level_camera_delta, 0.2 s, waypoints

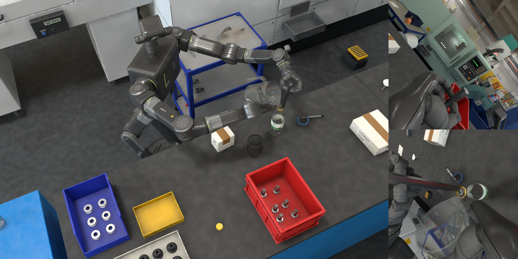R 285 1388 1197, 10 14 99, 60 78 -17, 96, tips 14 -10 122, 20 122 112, 3 118 120, -13 113 118, -28 111 98. L 369 1300 1131, -47 6 -88, -88 -10 46, 1, tips 18 -35 105, 19 -58 107, 7 -45 63, -10 -43 56, -22 -42 51. Camera 1641, -4 81 58, 100 5 0

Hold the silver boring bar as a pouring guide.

R500499500500500500500t502533502i499492503m500478504r500495502l500501499 L500499500500500500499t503481490i505521483m500500500r500500500l500500500
